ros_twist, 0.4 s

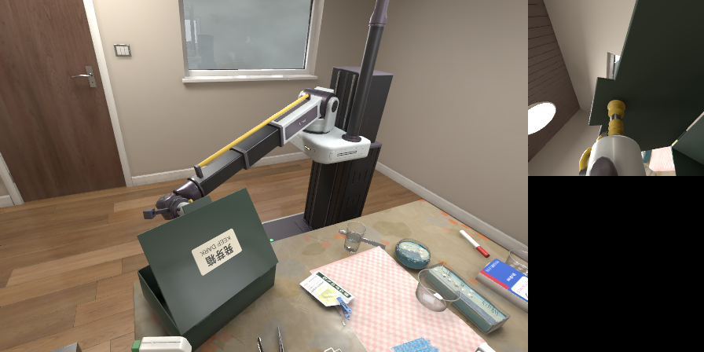R 729 494 995, -31 86 41, 33 50 -80, 40. Camera 827 1052 1420, -38 -78 -49, -91 41 5

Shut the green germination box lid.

twist: {linear: {x: 0.055, y: -0.151, z: -0.178}, angular: {x: -0.61, y: -0.23, z: 0.00}}
gripper: {position: 0.040}
